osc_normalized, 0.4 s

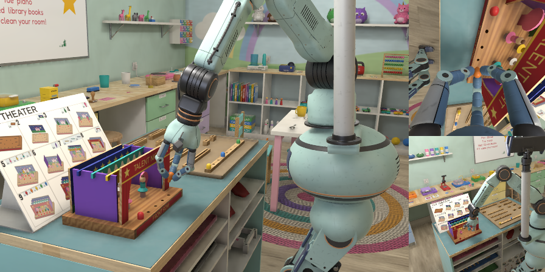R 326 424 108, 29 -1 -96, 93 -24 28, 12, tips 0 -14 146, 13 7 146, -11 7 146. Base. Camera -120 1361 476, 35 -90 -25, -93 -36 2

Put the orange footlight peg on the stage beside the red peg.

[0.083, 0.373, -0.189, 0.002, -0.031, 0.010, 1.00, 0.000, 0.000, 0.000, -0.011, -0.006, -0.004, 0.006, -0.008, -0.002, 0.000, 0.000, 0.000]
